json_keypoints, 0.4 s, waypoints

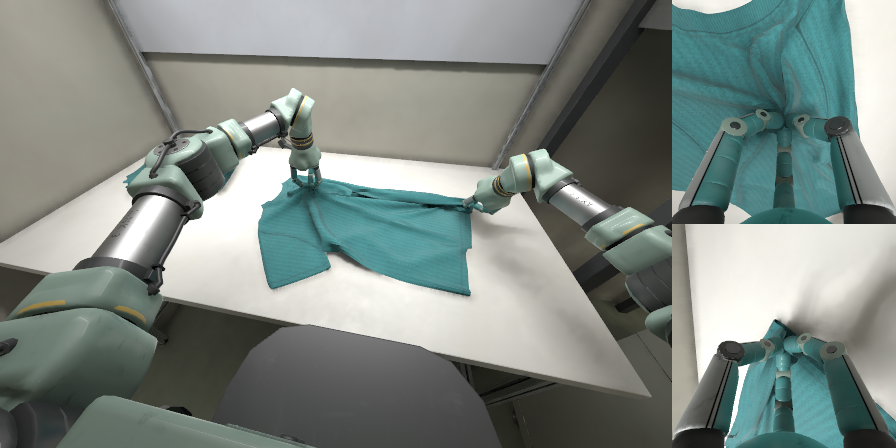R 730 -310 42, 56 0 -83, -81 21 -55, 2, tips 0 -10 143, 8 3 143, -8 4 143. L 687 212 79, 17 0 -99, 98 3 17, 2, tips 0 10 143, 8 -4 143, -7 -4 142. Base. Camera 108 15 492, 70 14 -70, 19 -98 0
{"right": {"points": [662.6, -310.9, 141.1, 739.0, -312.7, 47.9, 721.0, -308.1, 35.7], "thumb": [0.0, -9.5, 143.3], "index": [7.9, 3.4, 142.9], "middle": [-8.2, 4.0, 142.6]}, "left": {"points": [666.3, 212.2, 197.4, 697.7, 212.6, 81.0, 675.7, 211.8, 77.2], "thumb": [0.0, 10.1, 142.9], "index": [8.0, -4.3, 142.6], "middle": [-7.5, -3.7, 142.3]}, "base": [0.0, 0.0, 0.000]}

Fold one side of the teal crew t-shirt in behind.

{"right": {"points": [657.2, -321.4, 144.8, 732.5, -325.5, 48.8, 694.0, -316.2, 28.5], "thumb": [0.0, 13.2, 128.1], "index": [-20.7, -12.1, 118.0], "middle": [20.8, -11.8, 117.6]}, "left": {"points": [655.1, 200.1, 178.7, 689.1, 202.4, 61.7, 646.9, 199.3, 57.1], "thumb": [0.0, -11.6, 128.0], "index": [-19.6, 11.3, 117.8], "middle": [20.5, 11.8, 118.3]}, "base": [0.2, 0.0, 0.000]}
